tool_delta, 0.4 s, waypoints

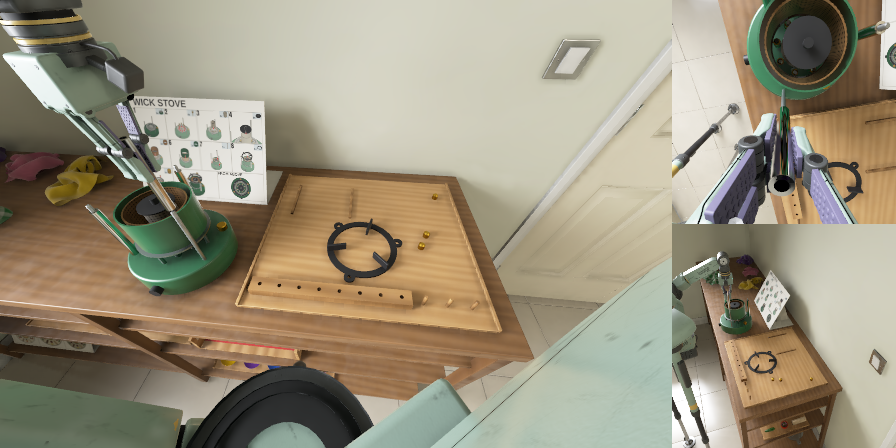R -299 198 317, 0 100 0, 28 0 96, 14. Base. Head -28 46. Camera 506, 0 72 69, 100 0 0

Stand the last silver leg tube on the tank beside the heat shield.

R501501507500500500494 B500500500
